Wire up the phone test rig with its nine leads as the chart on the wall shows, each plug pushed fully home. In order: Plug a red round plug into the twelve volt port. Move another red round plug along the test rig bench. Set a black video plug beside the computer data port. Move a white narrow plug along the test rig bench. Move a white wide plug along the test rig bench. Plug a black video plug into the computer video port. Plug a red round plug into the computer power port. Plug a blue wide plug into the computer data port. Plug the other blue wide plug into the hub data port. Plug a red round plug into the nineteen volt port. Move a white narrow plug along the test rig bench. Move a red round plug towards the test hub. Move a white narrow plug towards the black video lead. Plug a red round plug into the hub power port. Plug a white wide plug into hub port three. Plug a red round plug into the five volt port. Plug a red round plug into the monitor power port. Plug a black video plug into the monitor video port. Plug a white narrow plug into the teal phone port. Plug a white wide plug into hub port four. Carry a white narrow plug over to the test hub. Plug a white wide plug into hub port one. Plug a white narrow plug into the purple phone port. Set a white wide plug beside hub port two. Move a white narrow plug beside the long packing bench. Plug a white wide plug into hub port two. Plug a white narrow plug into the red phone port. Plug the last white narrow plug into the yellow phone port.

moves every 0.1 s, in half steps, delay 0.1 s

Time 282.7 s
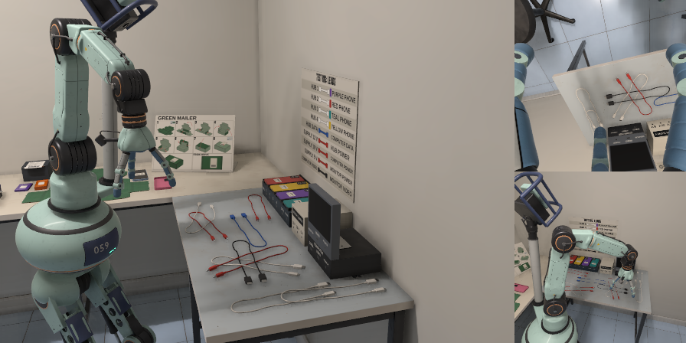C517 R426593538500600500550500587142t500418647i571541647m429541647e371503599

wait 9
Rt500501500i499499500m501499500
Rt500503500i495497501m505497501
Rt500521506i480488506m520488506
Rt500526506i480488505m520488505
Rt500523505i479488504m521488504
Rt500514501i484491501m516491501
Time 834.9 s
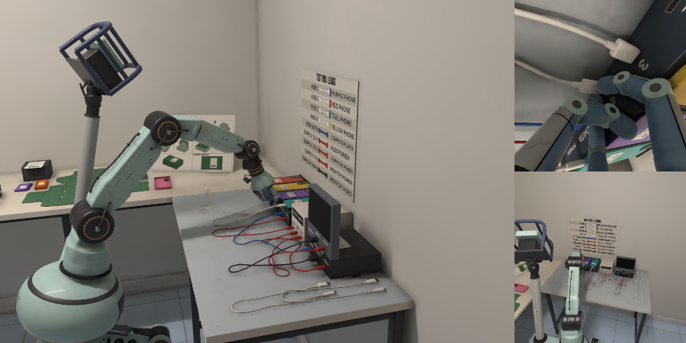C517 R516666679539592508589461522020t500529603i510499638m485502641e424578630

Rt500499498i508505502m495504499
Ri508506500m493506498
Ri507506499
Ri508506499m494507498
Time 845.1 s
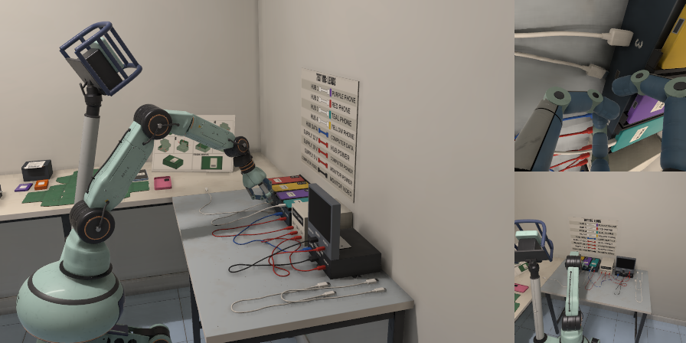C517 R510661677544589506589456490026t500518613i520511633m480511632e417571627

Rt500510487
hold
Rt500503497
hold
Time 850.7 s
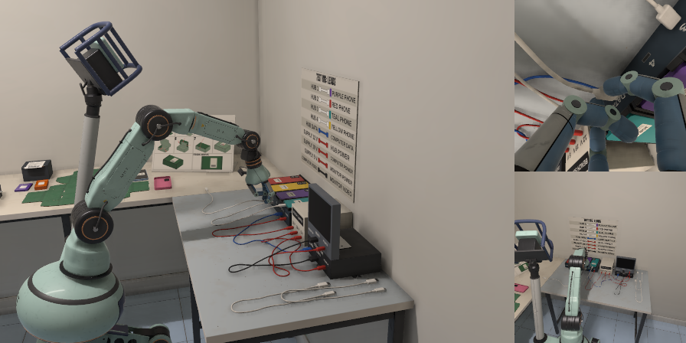C517 R508657664524597506594475524023t500528600i514504634m485504635e419571622

R493524534500498486500
R491532543501496478500
R495538545502496477500
R498536540505496479500
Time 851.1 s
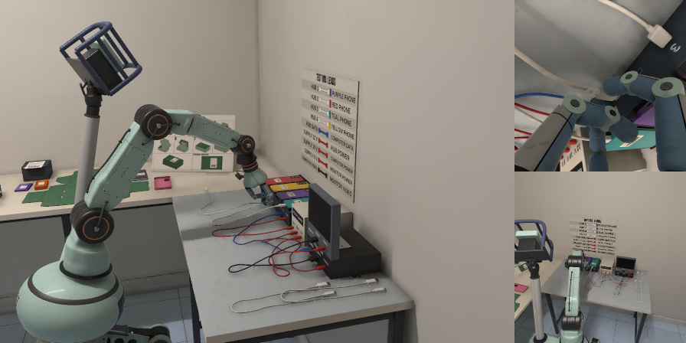C517 R507663672535593507590465526022t500528600i514504634m485504635e417571625

R502530528504496483500
R505522513503496490500
R505512503
R503504500
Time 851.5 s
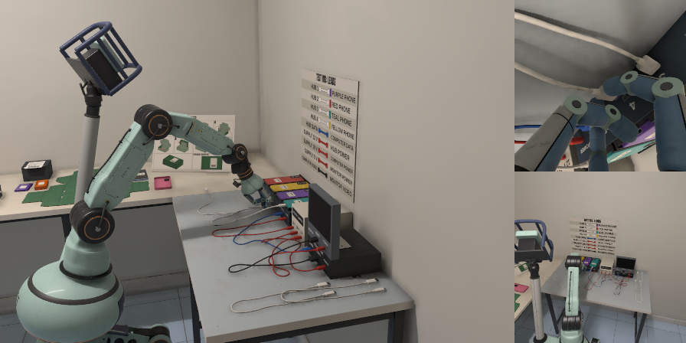C517 R508669677544589510585455528023t500528600i514504634m485504635e418572627

hold
hold
R507500500
R514500500498498499500
R514500500
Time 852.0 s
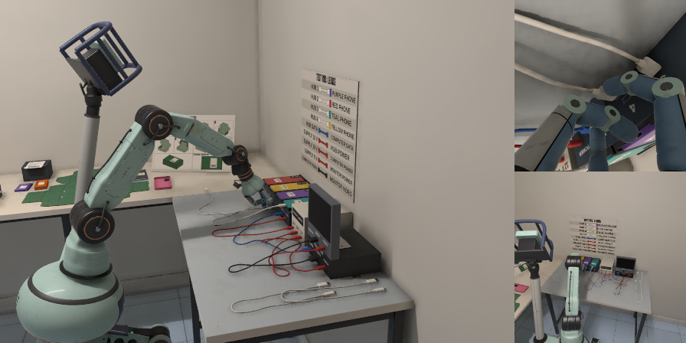C517 R509669677544589510585455528023t500528600i514504634m485504635e419573627

R510500500
hold
R502500501
hold
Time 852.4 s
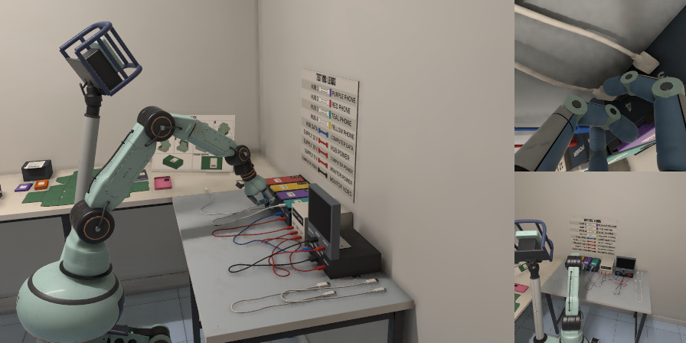C517 R511669677544589510584455529023t500528600i514504634m485504635e420573627

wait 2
R503500500t500500501
Rt500500502
R506500502t500500502
R508500503
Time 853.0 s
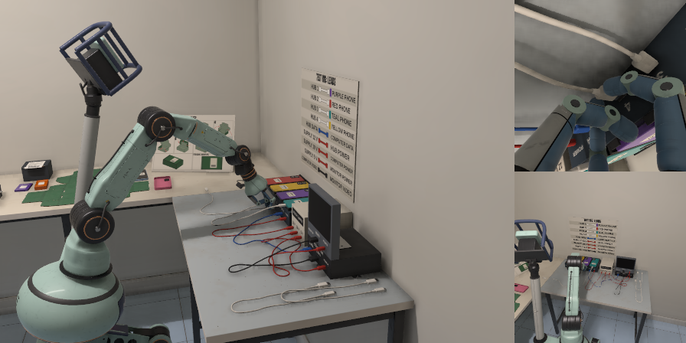C517 R511669677544589510584455529023t500528601i514504634m485504635e420574628

R509500501
Rt500500498
R506498502
R506500502
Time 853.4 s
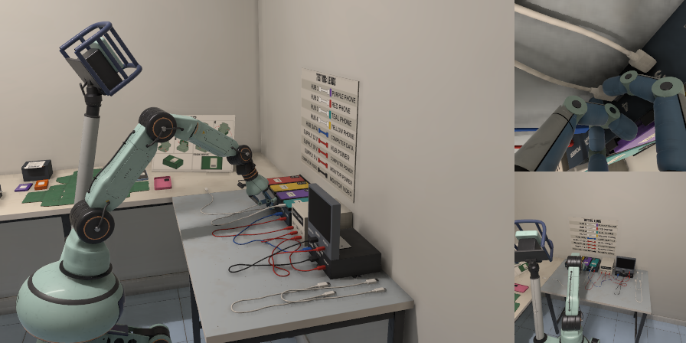C517 R512669677544589510585455529022t500528601i514504634m486502635e421574628

R506500502
hold
hold
hold
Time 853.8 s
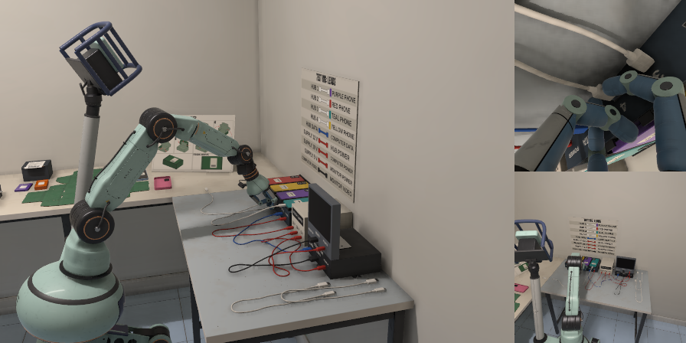C517 R513669678544589510585455529022t500528600i514503634m486501635e421575628

Rt500500502i490499501m511501500
Rm512500499
Rt500500502i490499499
Rt500500499i489499496
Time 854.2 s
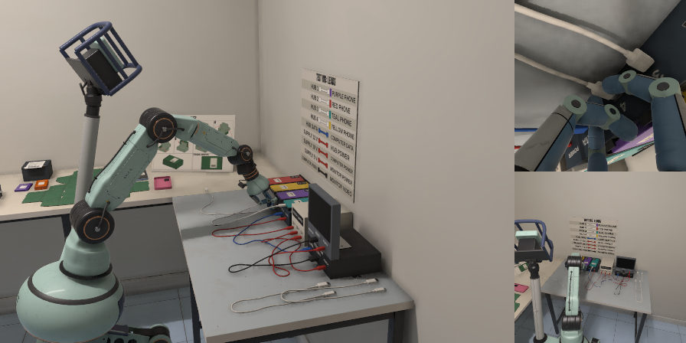C517 R513669678544589510585455529021t500528602i514503638m487501638e421575628

hold
hold
Ri489499495
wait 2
R504496501500500497500
R507492500501500496500
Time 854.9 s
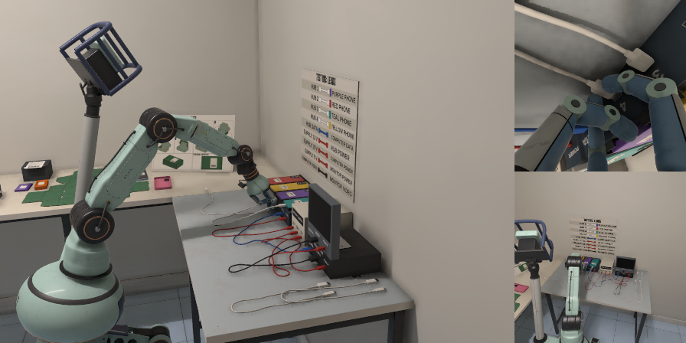C517 R513669678544589510584455529021t500528601i513502638m487500638e421575628

R509494501502500494500
R509498501502500494500
R509498501502500494500
R509498504503500492500
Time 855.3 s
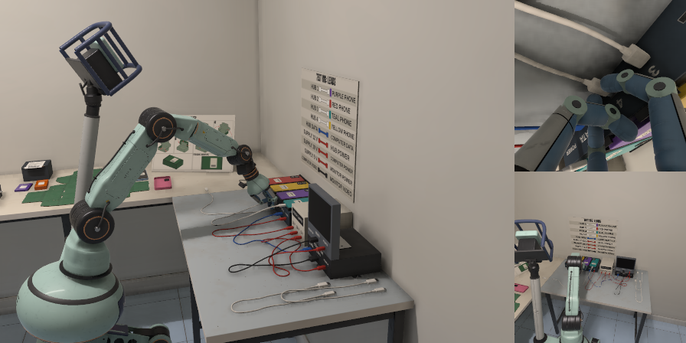C517 R514668678548587511583451528021t500528601i514501638m487500638e421574628

hold
R504500501
hold
hold
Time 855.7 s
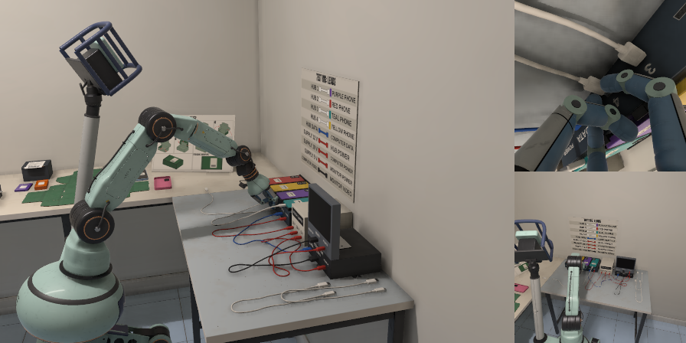C517 R515668678550586512581449528021t500528601i514501638m487500638e420574628

hold
R500500500
hold
R500500500
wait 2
Rt500500499i507505498m493506499
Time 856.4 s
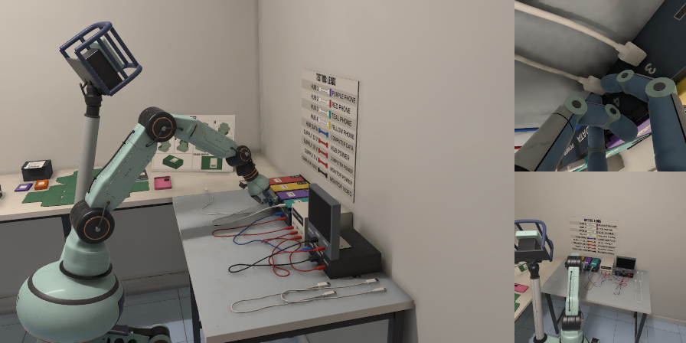C517 R515668678550586512581449528021t500528601i514502639m487500638e420574628

Ri506508499m493509501
Rt500500501i505509499m493510501
Ri509509506m490510506
Rt500500502i505503505m491510506
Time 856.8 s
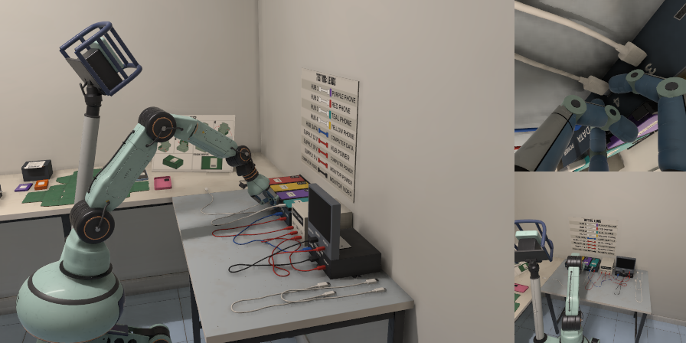C517 R515668678550586512581449528030t500528601i518510637m482507638e420574628

Ri503500504m492510505
R503500500t500500501i500499502m492512505
R503500500500500500500m493513505
Rm493513504
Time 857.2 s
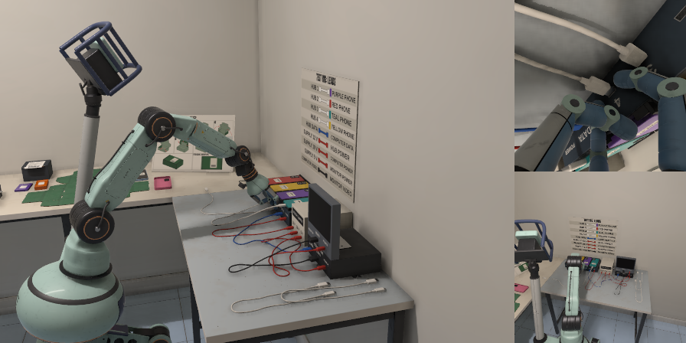C517 R514668678550586511581448527037t500528602i523512643m477510643e420574628

Rm493514504
hold
Rm494513503
Rm495512501
R501502498500500503500m496511500
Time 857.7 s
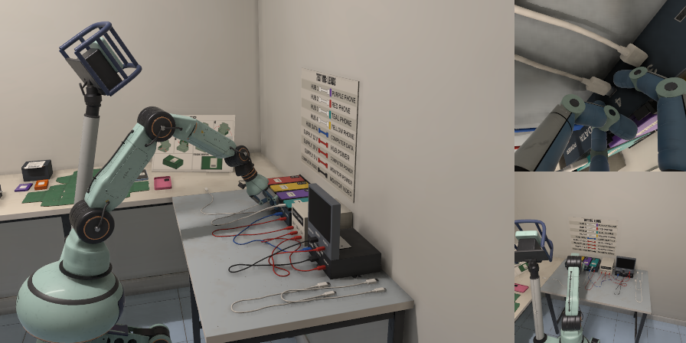C517 R514668678551586511581448527038t500528602i523512643m476511645e420574628

R492506497500500507500m496510500
R479512495501502513500m496508499
R472514495501504516500m498501499
R473512496502504514500i500500501m502494500
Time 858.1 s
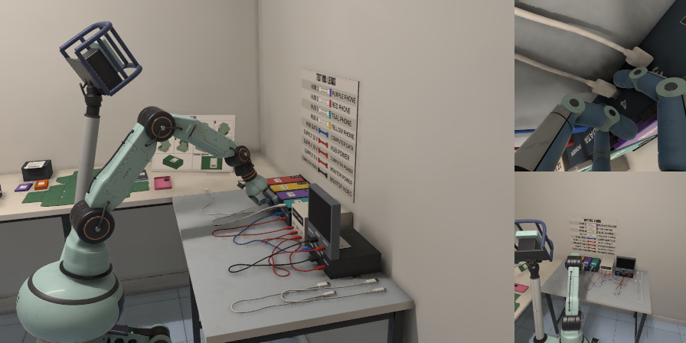C517 R511669677546588511585453525043t500529602i523512643m473520644e420573627

R481508496501504508500i499500502m504493501
R490506497499502504500i497499503m504494501
Ri498500503m503497501
Ri499500501m502499501
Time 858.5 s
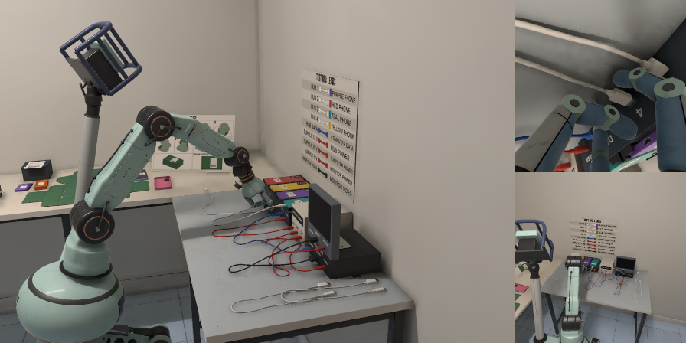C517 R507671677541591510588458523037t500528602i522512646m476513645e419573627

Rm502500501
Ri491495500m508496501
Rm508496501
Ri491495500m508495501
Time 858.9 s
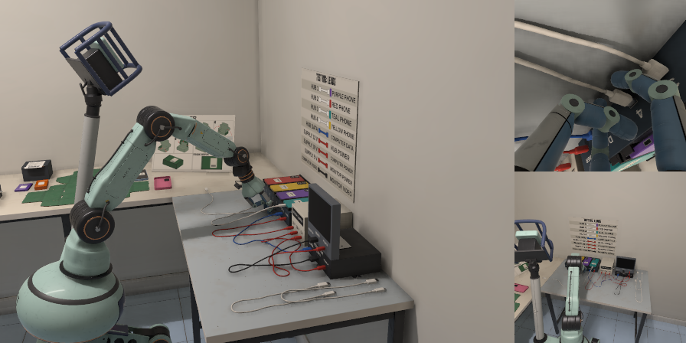C517 R507671677541591510588458523029t500528602i516509647m482510647e419573627

Ri489494498m510494499
Ri489494497m511494497
Ri488493496m512493496
Ri488493494m513493495
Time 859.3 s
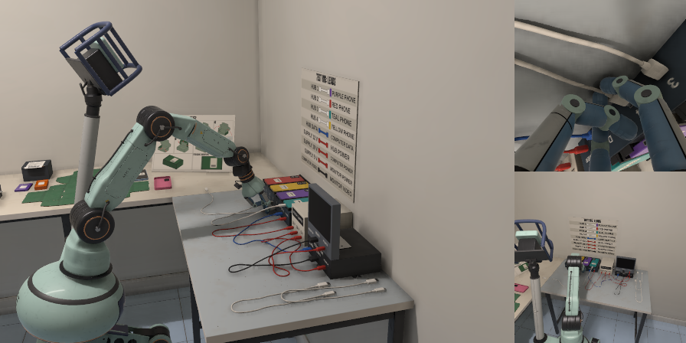C517 R508671677541591510588458523015t500528602i506503646m491504646e419573627

Ri486492492m514494494
Rt500500499i485493490m516494491
Ri485497491m519496489
Ri485500491m520498489
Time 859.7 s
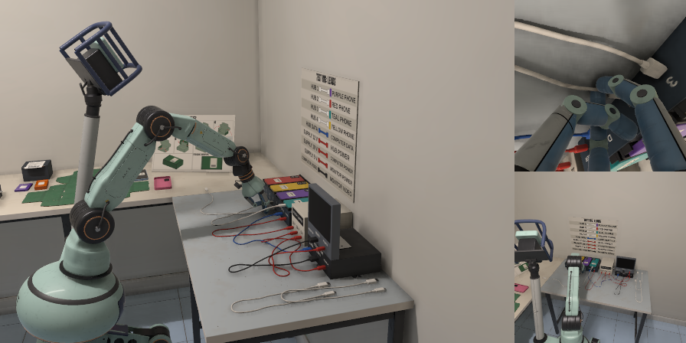C517 R508670677541591510588458523012t500528602i506500645m492501646e419573627

Ri484503492m521501489
hold
hold
Rt500500501i495501498m504499497
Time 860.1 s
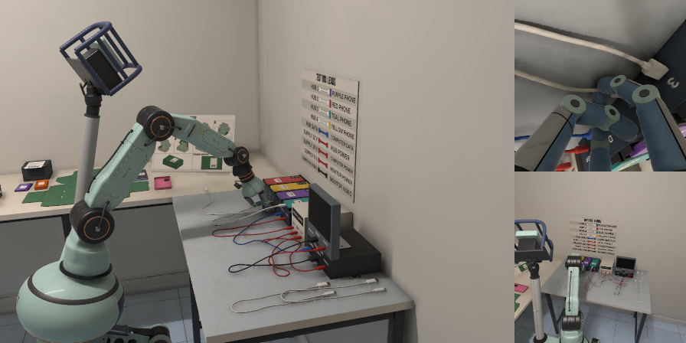C517 R507671677541591510588458523012t500528602i507502645m494503646e419573627

Ri493500497m506498496
R504498501t500500499i490500495m507498494
R509494501t500499498i488500494m511497493
R510492500i486501493m508498495
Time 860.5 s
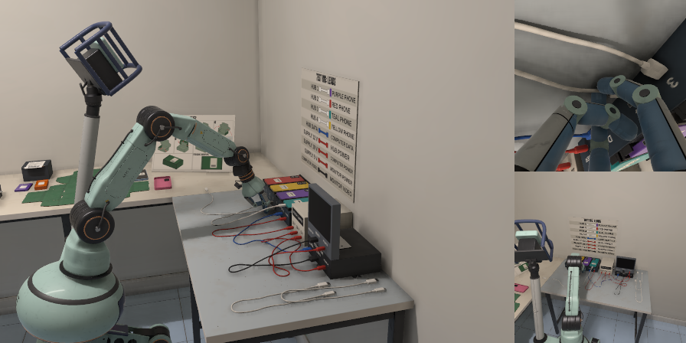C517 R508670677541591510588458523012t500528601i506501644m492501644e419573627

R508490499i485503494m506500499
R507492500i484506494m505502499
Rt500501501i485507495m505502500
Ri486508495
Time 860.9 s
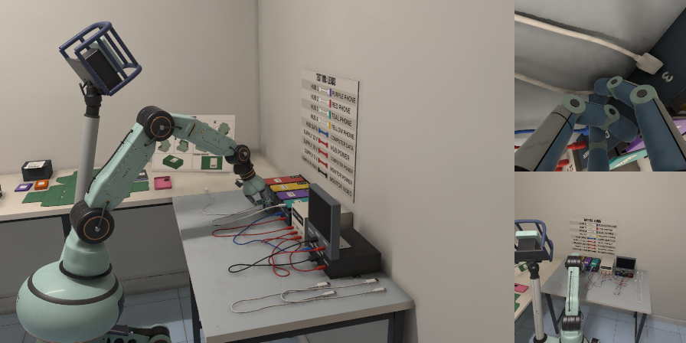C517 R508669677540591510588458523011t500528601i504499644m491500645e419573627

R502500501500500500500t500501502i487508496
Ri489509496
R503500500i490510496
Rt500499498i491510495
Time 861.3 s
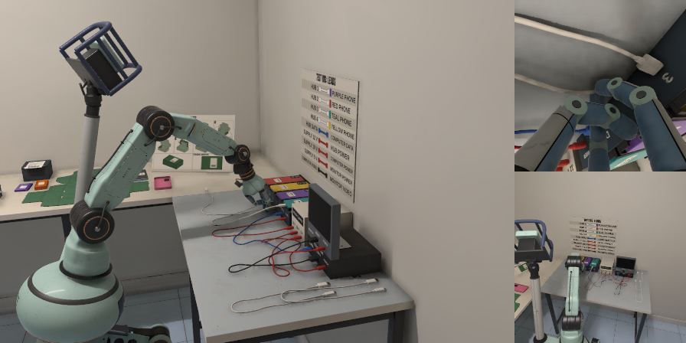C517 R508669677540591510588459523012t500529603i503501644m491502646e419573627

Ri492511496
Ri492511496
hold
Ri491510498
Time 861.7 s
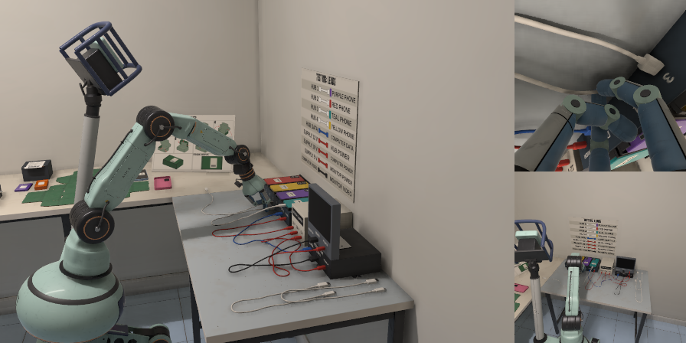C517 R508669676540591510588459523011t500528600i502503641m492503646e419573627

Ri493509501
R506498502t500501502i495505502
R508494503501502498500i498503503
R510492503i504501505
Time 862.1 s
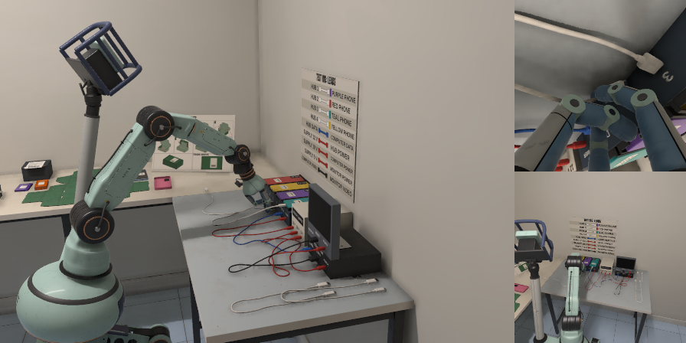C517 R509668677541591510588458523014t500528602i498503642m488503648e419573627

R510492503i511501506
R510494503t500499498i515500506
R510498503i518501506
R510500503i516502505
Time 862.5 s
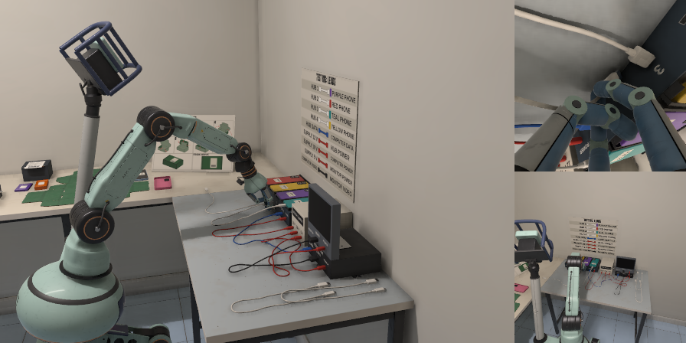C517 R510667677541591510588458522011t500528601i503498643m492503647e419573627

R512504504i512508505
R513504502i506514503
R513504502t500501501i502518503
R514504505i502518504
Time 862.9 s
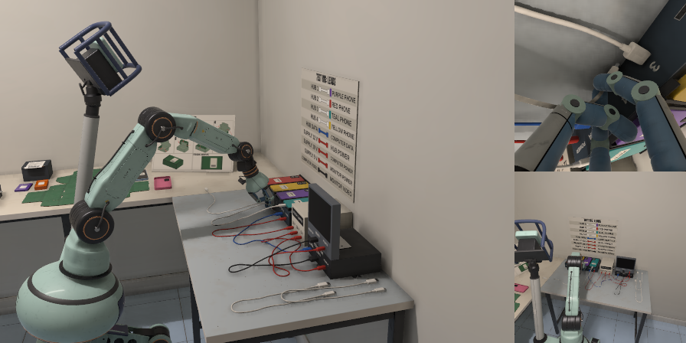C517 R512666677541591510588458522011t500528601i507498642m495503645e421574627

R514506505t500501502i500517505
Rt500500501i497515504
R503508502i494513503
R497504500t500499498i496502501
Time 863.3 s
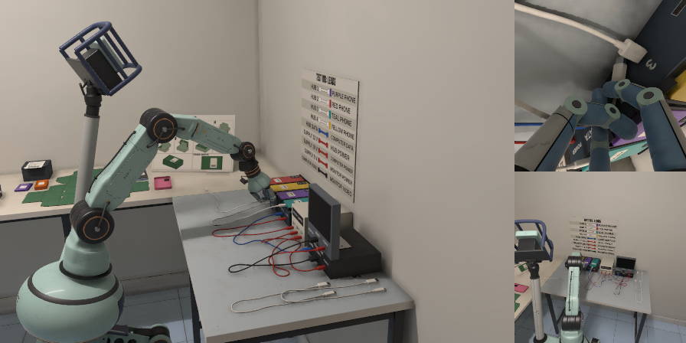C517 R513667678541591510588458522016t500528602i503512645m494502645e421575628

Ri499490500
Ri501488499
hold
Ri499495497
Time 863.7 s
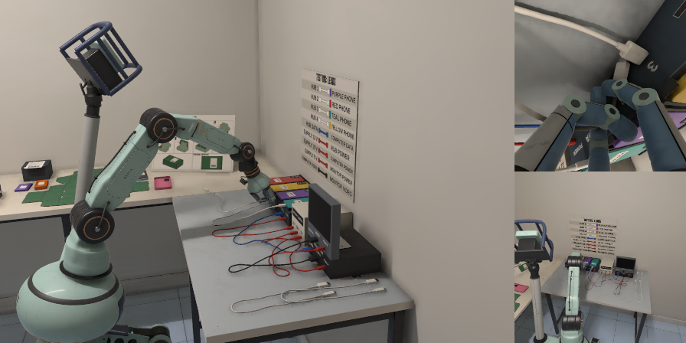C517 R513667678541591510588458522011t500528600i506505647m494500645e421575628

Rt500500501
Rt500501501
Rt500501502
Ri508505500m493507500
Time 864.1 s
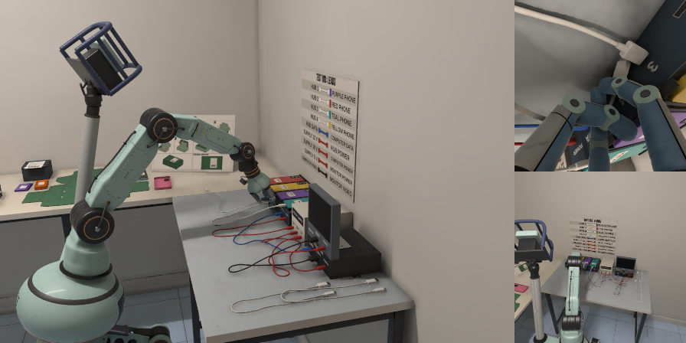C517 R513667678541591510588458522012t500528602i507504646m495501645e421575628

hold
Rt500499498i508505499m493506499
Ri508505499m490506501
Ri508505499m489507502
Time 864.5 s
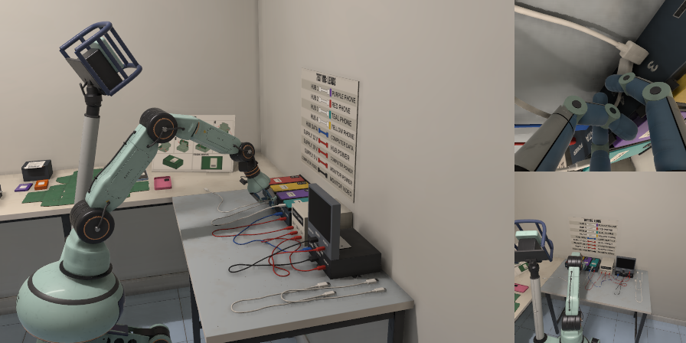C517 R513667678541591510588458522024t500528601i514508644m486508644e421575628

R500500500i510505500m487507502
Ri513507502m490506502
Rt500500501i516509504
Rt500501501i517510504
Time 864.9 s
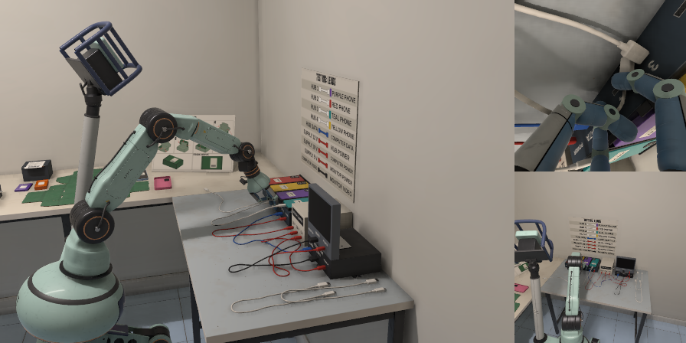C517 R513667677541591510588458522039t500528601i521512643m474515647e421575628

Rt500501502i517511504
Ri517511504
Ri517512504
hold
Ri514509502
hold
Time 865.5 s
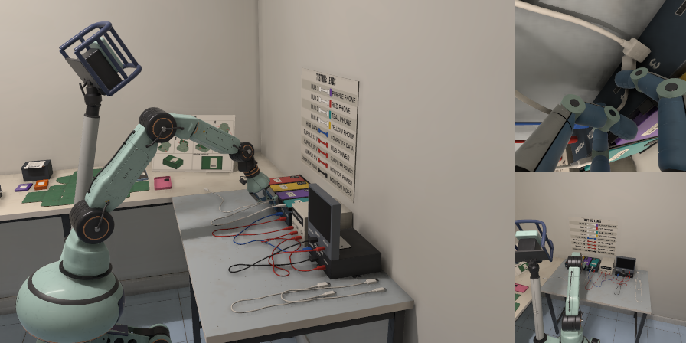C517 R513666677541591510588458522042t500529603i523513644m473516647e421574627

Ri513508501
Ri514509502
Ri516509503
Ri517510504
Ri517510504
R501502506500500500500i517510503
Ri518510503
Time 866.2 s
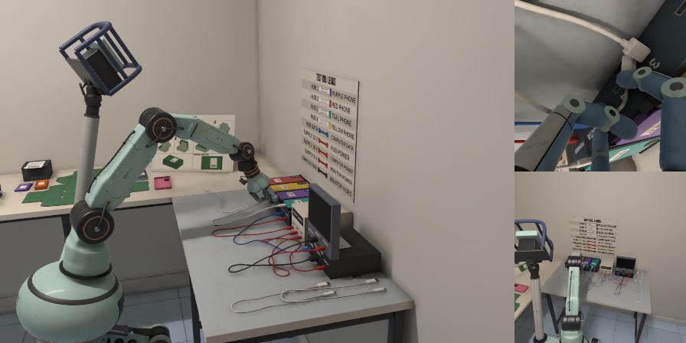C517 R513666677541591510588458522043t500529603i525514642m473516647e421574627

Ri517509503
R504504505
Ri515508503
Ri514507504
Ri513507504m508495502
Ri512507503m514492496
